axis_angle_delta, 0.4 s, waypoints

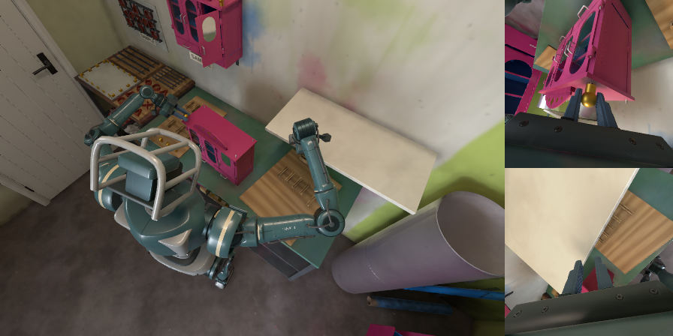R 473 -339 466, 42 0 -91, -82 -44 -38, 22. L 528 247 328, 18 -75 -64, 97 23 0, 25. Base. Camera -138 -344 1234, 48 16 -86, 36 -93 3

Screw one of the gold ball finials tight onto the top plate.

right position: 0.0 0.0 0.0
left position: 0.0 0.1 -0.1; rotation: 0.02 0.01 -1.00 12.2; gripper: 2.2
base: 0.0 0.0 0.0
